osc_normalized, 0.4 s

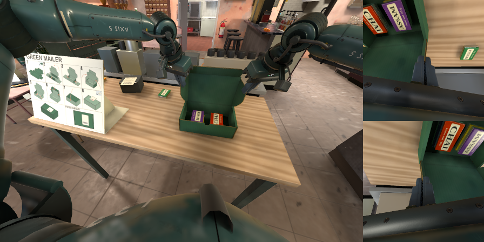R 570 -143 182, 41 19 -89, -40 92 1, 2. L 576 108 181, 40 -18 -90, 42 91 0, 2. Base. Head 11 43. Camera 111 16 409, 72 15 -68, 20 -98 0

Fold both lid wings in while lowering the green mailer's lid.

[-0.019, 0.084, 0.001, -0.006, -0.006, -0.442, 1.00, -0.020, -0.081, 0.000, -0.001, -0.008, 0.442, 1.00, 0.000, 0.000, 0.000, 0.000, 0.000]
